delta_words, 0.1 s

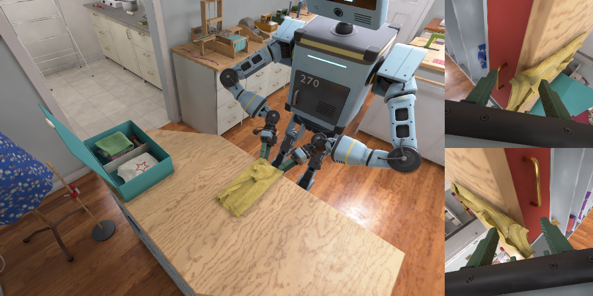R 215 810 763, -23 57 -79, 43 78 44, 66. L 295 813 686, -77 58 -28, -44 -79 -43, 66. Base. Camera 818, 0 70 71, 100 0 0

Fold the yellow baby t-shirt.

R left 8 down 1 near 9 tipaway 0 L left 8 near 10 tipaway 0 B500500500
